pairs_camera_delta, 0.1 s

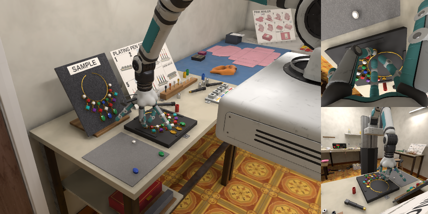R -62 59 1113, 0 88 47, 28 -45 85, 19, tips 0 -18 147, 111 -36 131, 10 14 147, -10 14 147, -111 -36 131. Base. Camera 1371, 0 -88 -47

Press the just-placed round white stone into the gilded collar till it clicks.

position x=+0 y=+0 z=+0 grip=-5 thumb thumb_x=+0 thumb_y=+4 thumb_z=+0 index index_x=+2 index_y=-1 index_z=-2 middle middle_x=-2 middle_y=-3 middle_z=+0 ring ring_x=+2 ring_y=-3 ring_z=+0 little little_x=-2 little_y=+0 little_z=-2 | base forward=+0 left=+0 turn_left=+0.0
